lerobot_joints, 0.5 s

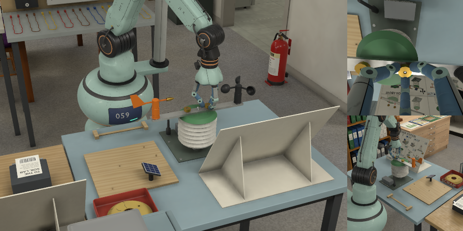R joints -27 18 104 -5 51 -34, 411 210 186, 0 0 -100, 44 90 1, 20, tips 0 -19 146, 16 9 146, -14 9 146. Torso joints 260. Base. Camera 1753 -447 979, -81 32 -49, 37 93 0
{"j1.pos": -26.8, "j2.pos": 17.6, "j3.pos": 103.8, "j4.pos": -4.9, "j5.pos": 50.7, "j6.pos": -34.0, "grip.pos": 14, "thumb_x.pos": 0.0, "thumb_y.pos": -18.7, "thumb_z.pos": 146.2, "index_x.pos": 16.3, "index_y.pos": 8.6, "index_z.pos": 145.7, "middle_x.pos": -14.4, "middle_y.pos": 8.7, "middle_z.pos": 146.3, "t1.pos": 259.9, "forward.pos": 0.0, "left.pos": 0.0, "turn_left.pos": 0.0}

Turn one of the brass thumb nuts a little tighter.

{"j1.pos": -26.8, "j2.pos": 17.6, "j3.pos": 103.7, "j4.pos": -4.8, "j5.pos": 50.7, "j6.pos": -34.1, "grip.pos": 19, "thumb_x.pos": 0.0, "thumb_y.pos": -22.7, "thumb_z.pos": 146.3, "index_x.pos": 19.8, "index_y.pos": 10.6, "index_z.pos": 145.8, "middle_x.pos": -18.3, "middle_y.pos": 11.0, "middle_z.pos": 146.4, "t1.pos": 259.9, "forward.pos": -0.1, "left.pos": 0.0, "turn_left.pos": 0.0}
